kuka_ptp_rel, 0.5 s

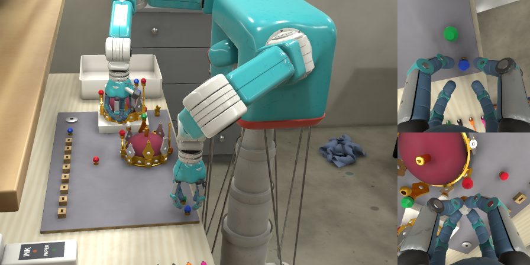R joints 90 34 -95 100 -89 69 -82, 414 -84 141, -1 -3 -100, 96 -27 0, 11, tips 0 -10 123, 12 0 122, 0 15 123, -12 0 122. L joints 73 63 -112 135 -126 59 -53, 261 257 53, 0 0 -100, -87 -50 0, 39, tips 0 26 123, 26 0 123, 0 -26 123, -26 0 123. Torso joints 477. Base. Camera 485 1355 819, -19 -87 -45, -98 19 5

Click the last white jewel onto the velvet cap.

R: PTP_REL {A1 -0.71, A2 -9.89, A3 0.14, A4 -5.20, A5 -0.95, A6 -1.87, A7 -8.07}
R: GRIP(0.0)
L: PTP_REL {A1 -0.51, A2 -0.46, A3 -0.13, A4 -0.61, A5 -0.45, A6 -0.21, A7 0.08}
L: GRIP(38.9)
SET_torso({t1 4.0})
